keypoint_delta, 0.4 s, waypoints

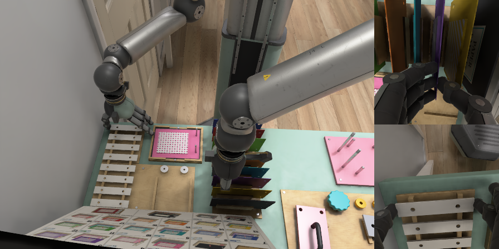R -218 764 531, 2 100 0, 100 -2 -6, 106, tips 0 -64 145, 23 79 145, 0 59 147, -23 89 140. L 85 667 304, 0 100 7, -7 7 -100, 0, tips 0 8 145, 23 -7 146, 0 -7 146, -23 -6 146. Base. Camera 783, -1 82 58, 100 2 0

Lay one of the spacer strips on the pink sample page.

R501487501515500497483501497t500519502i500500500m500471500r500496502 L500488498500501496501500505t500484492i500508496m500507497r500507497 B500500500
